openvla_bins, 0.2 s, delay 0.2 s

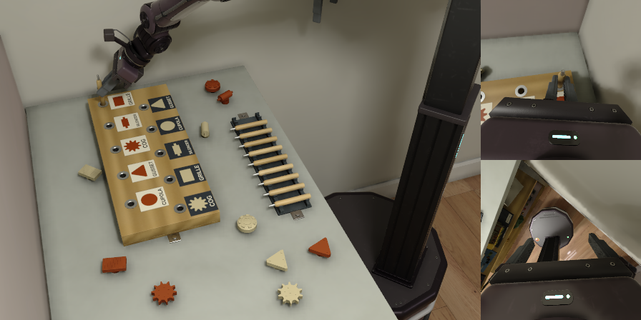R 233 -415 1598, 0 73 69, 48 -60 64, 110. L -354 -182 1505, -70 56 43, -10 -68 72, 11. Base. Camera 1788, 0 -72 -69

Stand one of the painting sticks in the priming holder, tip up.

128 128 128 128 128 128 255 128 132 132 128 128 128 0 128 128 128
